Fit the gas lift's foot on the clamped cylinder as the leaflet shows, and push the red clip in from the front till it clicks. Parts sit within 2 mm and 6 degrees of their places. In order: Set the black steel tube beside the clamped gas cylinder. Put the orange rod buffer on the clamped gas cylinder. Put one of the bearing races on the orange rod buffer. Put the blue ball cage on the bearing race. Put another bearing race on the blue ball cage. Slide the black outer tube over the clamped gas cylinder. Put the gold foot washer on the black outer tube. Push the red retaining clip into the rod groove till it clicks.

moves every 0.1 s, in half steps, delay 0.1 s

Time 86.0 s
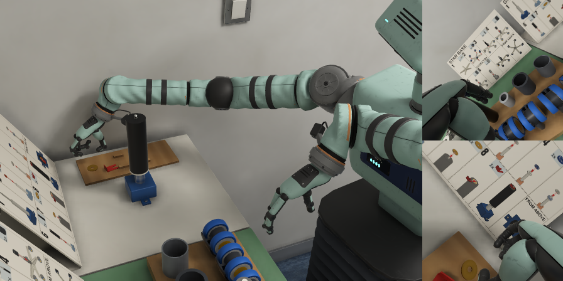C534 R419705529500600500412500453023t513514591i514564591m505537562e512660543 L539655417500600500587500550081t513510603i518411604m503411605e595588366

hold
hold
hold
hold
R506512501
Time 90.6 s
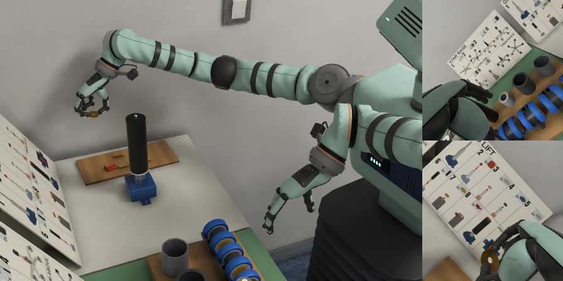C534 R427668525502600496412499453013t515520591i515556592m505538553e514648551 L539655417500600500587500550081t513510603i518411604m503411605e595588366

R560452464494498497500
R564458462494500497500
R566462461495500495500
R566464459
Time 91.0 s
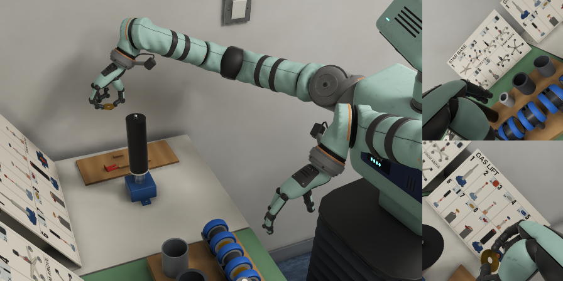C534 R440658517503600493412499453013t515520591i515556592m505538553e519645560 L539655417500600500587500550081t513510603i518411604m503411605e595588366

R566466459494498497500
R564468460494498497500
R553478467497500495500
R540488475496500497500
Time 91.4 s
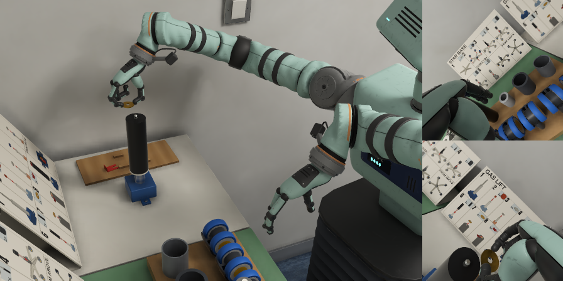C534 R454652509504599491412499453013t515520591i515556592m505538553e524639566 L540655417500600500587500550081t513510603i518411604m503411605e595588366

R522496487
hold
R502496500498500498500
hold
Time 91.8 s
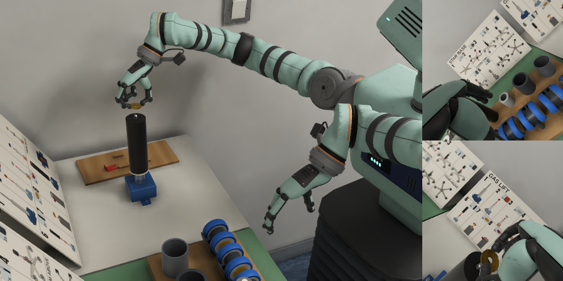C534 R457651507505599489412499453013t515520591i515556592m505538553e526638568 L539655417500600500587500550081t513510603i518411604m503411605e595588366

R504496499
R504498499
R504508499502500500500
R502520498504500499500
R502524500504500499500
